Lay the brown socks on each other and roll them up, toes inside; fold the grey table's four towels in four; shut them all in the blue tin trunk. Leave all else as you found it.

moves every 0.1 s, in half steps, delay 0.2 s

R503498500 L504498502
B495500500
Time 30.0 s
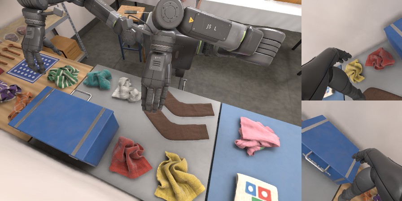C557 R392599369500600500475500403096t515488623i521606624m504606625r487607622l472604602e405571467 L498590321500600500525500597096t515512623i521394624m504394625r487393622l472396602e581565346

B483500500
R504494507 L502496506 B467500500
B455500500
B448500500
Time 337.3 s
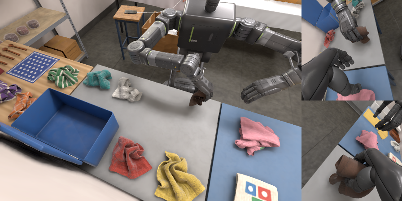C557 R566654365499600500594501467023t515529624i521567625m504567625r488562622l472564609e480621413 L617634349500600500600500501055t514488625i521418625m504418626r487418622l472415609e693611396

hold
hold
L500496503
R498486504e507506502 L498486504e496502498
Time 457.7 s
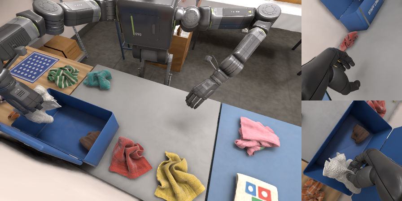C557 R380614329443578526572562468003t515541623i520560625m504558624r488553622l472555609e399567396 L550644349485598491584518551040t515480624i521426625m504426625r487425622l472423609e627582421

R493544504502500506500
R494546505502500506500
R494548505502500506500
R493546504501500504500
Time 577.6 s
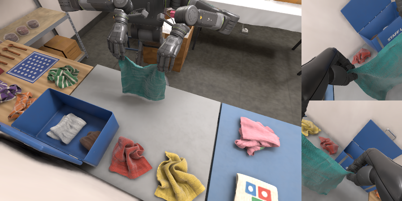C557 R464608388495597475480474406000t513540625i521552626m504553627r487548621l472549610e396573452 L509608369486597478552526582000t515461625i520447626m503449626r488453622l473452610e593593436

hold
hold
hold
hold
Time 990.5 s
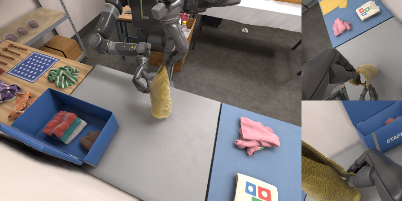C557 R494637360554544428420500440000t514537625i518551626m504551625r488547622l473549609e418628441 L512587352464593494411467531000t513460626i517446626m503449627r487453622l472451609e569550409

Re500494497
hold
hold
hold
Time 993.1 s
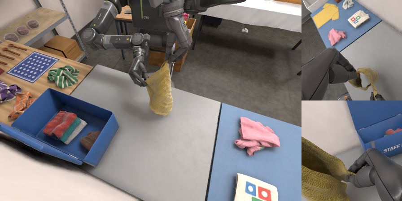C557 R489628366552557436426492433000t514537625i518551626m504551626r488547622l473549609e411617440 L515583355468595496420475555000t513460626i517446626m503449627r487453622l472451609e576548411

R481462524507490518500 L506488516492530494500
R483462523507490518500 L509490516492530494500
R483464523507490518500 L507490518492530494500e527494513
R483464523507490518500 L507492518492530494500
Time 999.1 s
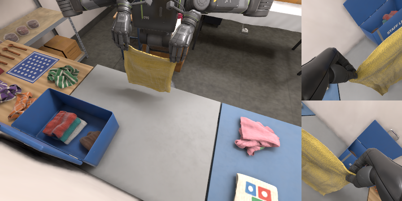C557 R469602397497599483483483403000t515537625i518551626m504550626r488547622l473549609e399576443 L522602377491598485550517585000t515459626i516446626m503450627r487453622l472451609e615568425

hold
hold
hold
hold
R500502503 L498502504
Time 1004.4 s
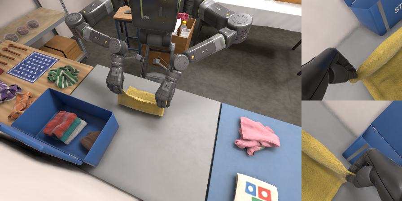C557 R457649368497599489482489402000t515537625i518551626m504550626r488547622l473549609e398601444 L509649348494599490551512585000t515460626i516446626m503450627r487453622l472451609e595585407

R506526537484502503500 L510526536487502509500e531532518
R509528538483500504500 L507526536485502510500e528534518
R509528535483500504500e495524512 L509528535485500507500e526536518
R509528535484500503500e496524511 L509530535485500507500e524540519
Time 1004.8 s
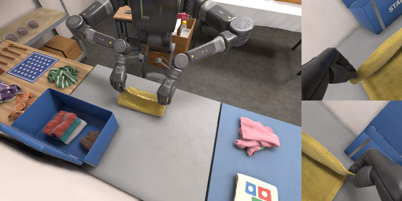C557 R459654375496598480481480404000t514537625i518552626m504550626r488547622l473549609e396607447 L511654355489598483550520584000t515459626i516446626m503450627r487453622l472451609e601591410

R507528533486500502500e499526511 L509528535487500509500
R507530533487500503500 L510530533487500509500
R507530533485500505500 L510528533487502509500
R509530532484500503500 L510530533488502508500
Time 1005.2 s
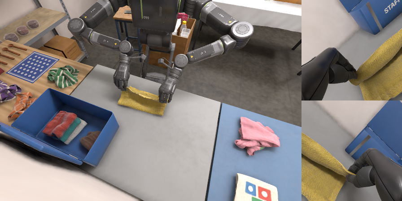C557 R460661382494595468482467407000t514537625i518552626m504551626r488547622l473549609e395613450 L513661362483594472548533581000t515459626i516446626m503450627r487453622l472451609e607601415

R512530532486500502500 L510530531488500508500
R510530531486500502500 L510530531487500506500
R509530529487500503500 L509530529488500508500
R508528525489500502500e510524505 L508526525490500506500
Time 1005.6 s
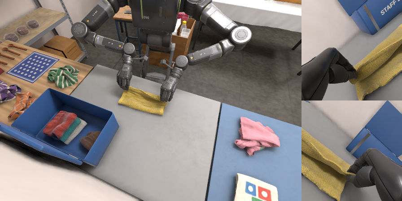C557 R462666387492591459483459411000t514537625i518552626m504551626r488547622l473549609e395619452 L514667368478591465547541578000t515459626i516446626m503450627r487453622l472451609e610607419

R506520519491500502500 L507520520493500504500
R502514511 L505514515494500502500
R500506506497500500500
hold
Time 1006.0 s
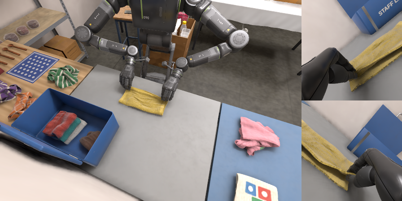C557 R464672391491587452483451414000t514537625i518552626m504551626r488547622l473549609e397624454 L516672372475587459545549575000t515459626i516446626m503450627r487453622l472451609e612613423

hold
hold
R500498503
Rt503525490
Rt502517493i502491497m500498498r500504500l499504501 Lt502481493i504512496m501504496r500496500l499495500
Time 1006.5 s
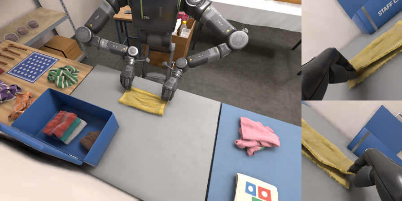C557 R464673392491587451483450415000t514537625i518552626m504551626r488547622l473549609e397625454 L516673373474587457545550574000t515459626i516446626m503450627r487453622l472451609e612614424

R498498501t501503497i503506500m500508499r499512500l499509501 Lt501499497i504501498m501492499r500489501l499489501
Rt500492499i502511500m500514500r500516500l499515500 L500498500t499511499i503492500m501486499r500485501l499482501
Rt500490500i501511499m500513500r501511500l500511500 Lt498512498i500489499m501485500r500490499l500487500
Rt500490501i501510499r501508500l501506499 Lt498512499i500488499r500492499l501494499
R500498500t500496501i500504500m500502500r500504500l501505499 Lt499505499i500494499m500497499l501497499
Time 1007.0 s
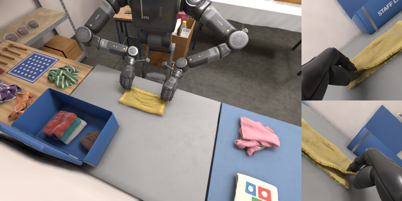C557 R464673392491587451483450415011t515534624i521559626m504561625r487561622l472561610e397625454 L516673373474587457545550574009t516465625i521442626m504440626r487440622l471437610e612614424

Rt500499500 Lt500501500i500499500
Rl500503500 Lm500501500
R498496501 L497496500
R499496498 L496496498
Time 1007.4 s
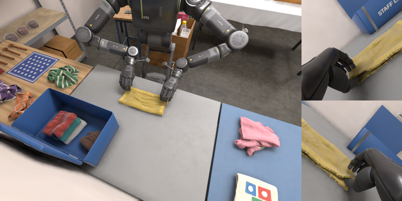C557 R464673392491587451483450415022t515528625i521566626m504566625r488566622l473567609e397625454 L516673373474587457545550574023t515472624i521434625m504434625r487435621l472432609e612614424

R497494497 L496494498
R499496496 L497494497
R499494496 L497494497
R499494496 L497496497
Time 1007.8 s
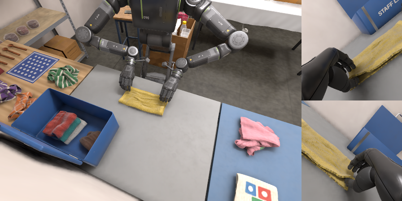C557 R464673391491587451483450415022t515528624i521565626m504565625r488566622l472568609e397625454 L516673372474587457545550574022t515472624i521435626m504435625r487435621l472432609e612614423

R497494497 L496496498
R497496500 L497494500
R498496504 L501494504
R501496510 L506496510
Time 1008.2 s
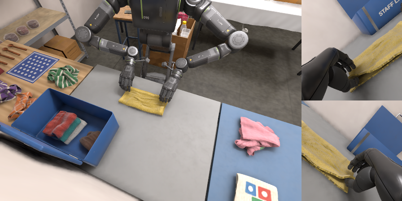C557 R464672390491587451483450415022t515528624i521565626m504565625r488566622l472568609e397624454 L515672371474587457545550574022t515472624i521435626m504435625r487435621l472432609e612614423

R503496519 L509498516e508494506
R504498523 L509496519e508492506
R504498523 L510496521e511496509
R501498523 L511498519e512498511
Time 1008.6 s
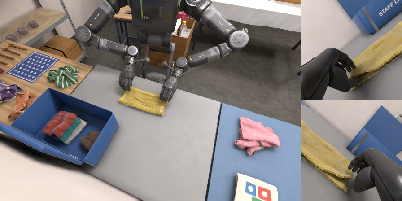C557 R464671392491587451483450415022t515528624i521565626m504565625r488566622l472568609e397625455 L517672373474587457545550574022t515472624i521435626m504435625r487435621l472432609e613612424

R504494523 L511496519e512496511
R503490521 L510490518
R503484519 L510482518
R502478517 L509476513
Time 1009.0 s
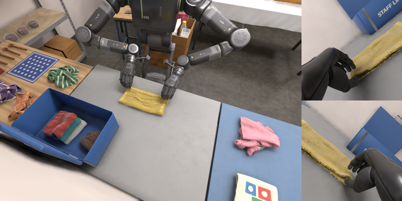C557 R464671396491587451483450415022t515528624i521565626m504565625r488566622l472568609e397625455 L519671376474587457545550574022t515472624i521435626m504435625r487435621l472432609e615612425

R500472516 L508472512
R499472514e498490494 L506472510
R499478508e499490493 L505478509
R500484506 L502486506
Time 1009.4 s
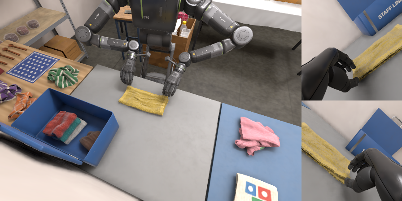C557 R465667400491587451483450415022t515528624i521565626m504565625r488566622l472568609e396624455 L521667380474587457545550574022t515472624i521435626m504435625r487435621l472432609e618609428

L501490502
hold
L498498501
hold
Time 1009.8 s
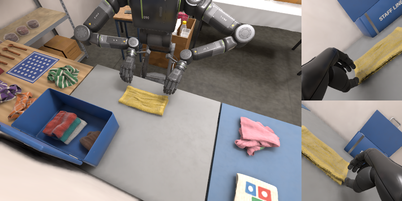C557 R465664401491587451483450415022t515528624i521565626m504565625r488566622l472568609e395623455 L522664380474587457545550574022t515472624i521435626m504435625r487435621l472432609e619608429

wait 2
R499494498503498500500t500497500i500503500m500503500r500503500l500503500 L500496497503502497500t500503500i500497500m500497500r500497500l500497500
R497490497508496501500t500492500i500508500m500508500r500508500l500508500 L501492492506504495500t500507500i500493500m500493500r500493500l500493500
R495484491516492500500t500492500i500508500m500508500r500508500l500508500 L503484482512510490500t500506500r500493500
R493482485523486499500 L502478475518514484500
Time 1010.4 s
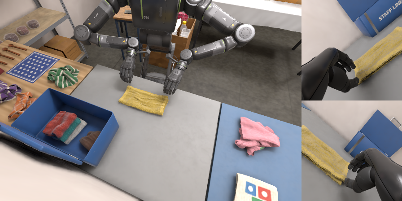C557 R465663400491588453485452413029t515525624i521569626m504569625r488569622l472572609e395622455 L522664380475588459547548574028t515475624i521431626m504432625r487431621l472429609e619607428

R491474481526484499500 L502472469521516482500
R493472480528482499500m500501500 L503472466523516480500
R493472480530482498500e480440496 L504472468524516479500e480430470
R493472480530482498500e483440496 L504472468524518479500
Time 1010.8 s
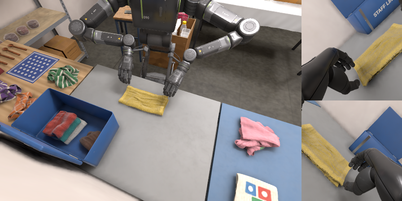C557 R464660398494594466492466406039t515520624i521574626m504574625r488575622l472576609e392616455 L523660375481594472558534575035t515478624i521428626m504428625r487427621l472425609e619600426

R493472482530482498500e489446496 L504472468524518479500
R496474483528482499500e492452494 L502472469524518479500
R500476482526480499500 L499474469523518480500
R507480481524478500500 L498480470518520482500
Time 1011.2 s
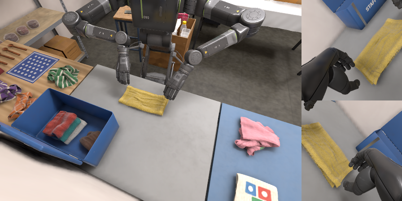C557 R463655393498599489506489401040t515520624i521574626m504574625r488575622l472576609e388602454 L524655367495600492571509570036t515478624i521428626m504428625r487427621l472425609e612582418

R521486479520474501500 L495486473513524484500
R533492480515470503500 L490492477510528487500
R540498479514468504500 L489496478506532489500
R544498478512468505500 L486498478505534490500
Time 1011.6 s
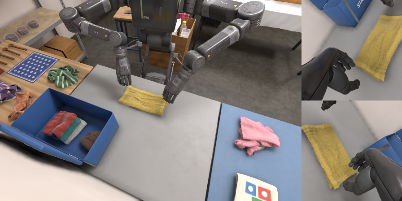C557 R467652390498600503524503403040t515520624i521574626m504574625r488575622l472576609e391597449 L524652362506600503582494558036t515478624i521428626m504428625r487427621l472425609e604577413

R547500478511466504500 L486500478503534492500
R546500479510466505500 L486502478503534492500
R546500479510466505500e544490465 L487502479505532490500
R547502481510466505500e551492464 L485500479503532492500
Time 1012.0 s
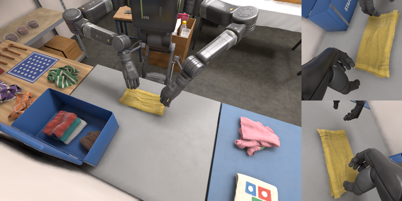C557 R476653385493599511546513412040t515520624i521574626m504574625r488575622l472576609e400596442 L522653356513599504592487537036t515478624i521428626m504428625r487427621l472425609e597580408

R547502481508466503500e551500467 L484500482502532493500
R549504484506466500500e550508470 L484504482502532496500
R551508488502466499500e547516475 L485508486502532499500
R555510490499466496500e541514480 L484508487501530504500
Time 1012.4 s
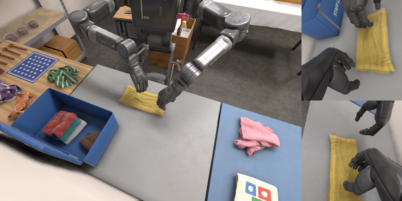C557 R484653381487598514563519425040t515520624i521574626m504574625r488575622l472576609e408594436 L519653352518598503597482518036t515478624i521428626m504428625r487427621l472425609e590582405

R554512493498466494500e542518482 L485510492501528507500
R556514494495466494500 L485514492499528508500
R559512494493466492500 L483512493499528508500
R556512494493466492500 L483514493499528508500
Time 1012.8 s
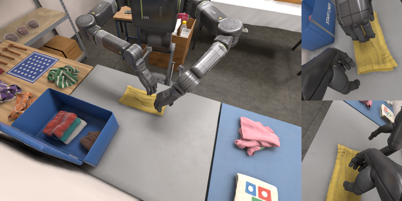C557 R495656379487599511580517442040t515520624i521574626m504574625r488575622l472576609e417597432 L516656350515599501599485497036t515478624i521428626m504428625r487427621l472425609e584587402

R553512494496466493500 L483512493501526510500
R547510494496470493500 L486510493501524507500
R537508497496478495500 L489506496500518506500
R523504499497486497500 L492502499500512503500
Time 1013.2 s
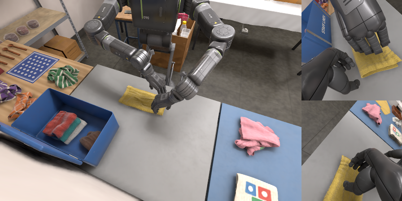C557 R507659377490599505592511462040t515520624i521574626m504574625r488575622l472576609e426602429 L513659347509600499597491478036t515478624i521428626m504428625r487427621l472425609e578593400

R510500502499492498500 L496500501
L497498503500502500500
hold
hold
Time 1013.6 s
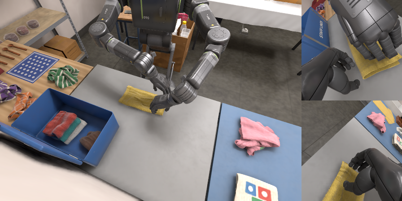C557 R512660376491600503595509471040t515520624i521574626m504574625r488575622l472576609e431605428 L512660347507600498595493471036t515478624i521428626m504428625r487427621l472425609e573596399

R502504499t500497500i500503500m500502500r500503500l500503500 L500504503500500503500t500503500i500497500m500497500r500497500l500497500
R509512495 L500512506501500507500
R518522490m500502500 L501522507503498513500e507518502
R525530486500498503500 L501530510506498516500m500499500
R527536485 L501534510506498519500
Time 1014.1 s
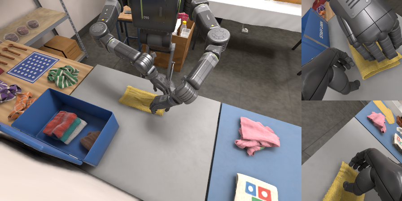C557 R512661376492600503595509471043t515518624i521576626m504576625r488577622l472579609e433606428 L512661347504600498595495470040t515480624i521425626m504426625r487425621l472423609e574597400

R527536485 L499536511506498519500
R519530489 L501530510503498513500
R512524495500498500500 L499526508502500509500
R504518499 L497518505501500504500
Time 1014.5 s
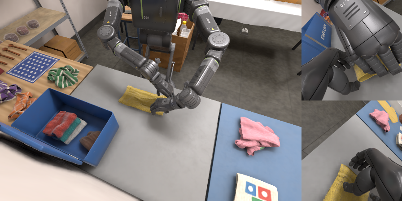C557 R518668372490599503595510472045t515517624i521577626m504577625r488577622l472579609e442609427 L511668348492600502596508472041t515481624i521425626m504425625r487424621l472422609e576603401

R500516500 L498516504
R498514501 L498514501
R500514503 L500514503
R500510503e503500500 L498510504
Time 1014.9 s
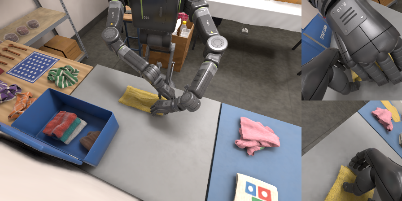C557 R519673371490599503596511472045t515517624i521577626m504577625r488577622l472579609e446612428 L511673349488599504595513472041t515481624i521425626m504425625r487424621l472422609e576607402

R498506504 L500506503
R497500503
hold
hold
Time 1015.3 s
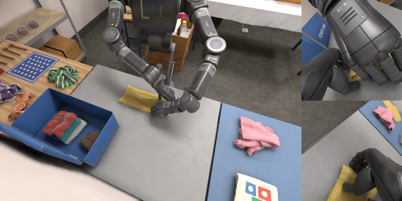C557 R519676371490599503596510472045t515517624i521577626m504577625r488577622l472579609e446612428 L511676349488599503595513472041t515481624i521425626m504425625r487424621l472422609e575609402

R497500503t500503500i500498500m500499500r500495500l500495500 L497500503t500498500i500502500m500501500r500505500l500505500
R495500504t501509499i500495499m500497499r500494500l500494500 L495500504t501493499i500504499m500502499r500506500l500506500
R494500502500500503500t501518497i500490498m500495499 L494500505t501485498i500508499m500504499r500505500
R494500502t502525493i500486497m500493498r500497500l500497500 L494500505t501485497i500508498m500505499r500503500l500503500
R495498504500500503500t502521494i500488498m500493499r500496500l500497500 L495498504t501481495i500511498m500507499r500503500l500503500
